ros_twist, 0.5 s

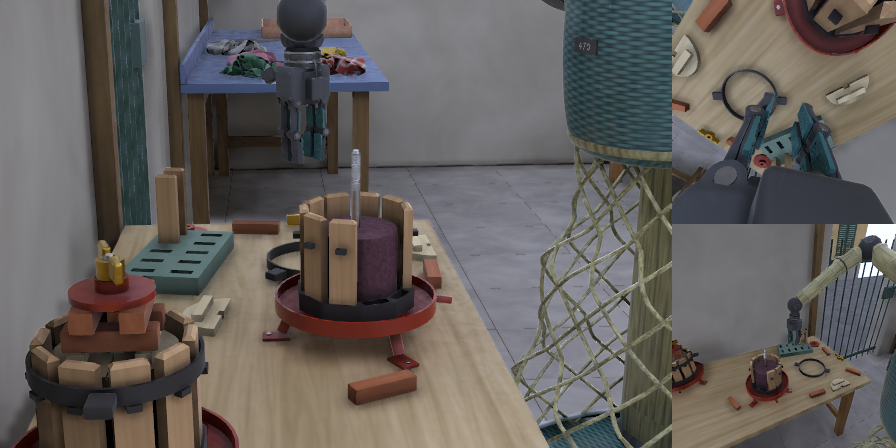R 715 -115 982, 0 1 -100, 98 19 0, 34. Base. Camera 1421 1436 1363, -42 -86 -29, -90 44 0

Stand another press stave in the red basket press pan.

twist: {linear: {x: 0.124, y: -0.249, z: -0.002}, angular: {x: -0.02, y: 0.00, z: 0.75}}
gripper: {position: 0.035}
cmd_vel: {linear: {x: 0.000, y: 0.000}, angular: {z: 0.000}}
